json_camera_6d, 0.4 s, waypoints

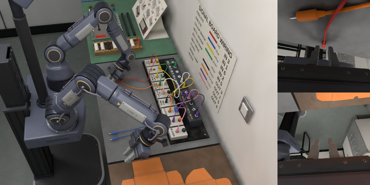R -47 264 1223, -58 64 51, 21 72 -66, 22. L -190 -47 1805, -58 78 21, 61 60 -52, 22. Base. Camera 1328, 3 -68 -73
{"right": {"position": [-0.047, 0.264, 1.223], "rotation": [0.790, 0.271, 0.551, 0.212, 0.722, -0.659], "gripper": 0.022}, "left": {"position": [-0.190, -0.047, 1.805], "rotation": [0.538, 0.177, 0.824, 0.607, 0.596, -0.525], "gripper": 0.022}, "base": [0.000, 0.000, 0.000]}

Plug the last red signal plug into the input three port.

{"right": {"position": [-0.047, 0.263, 1.223], "rotation": [0.793, 0.268, 0.547, 0.212, 0.720, -0.661], "gripper": 0.022}, "left": {"position": [-0.193, -0.036, 1.814], "rotation": [0.540, 0.175, 0.823, 0.608, 0.595, -0.526], "gripper": 0.022}, "base": [0.000, 0.000, 0.000]}
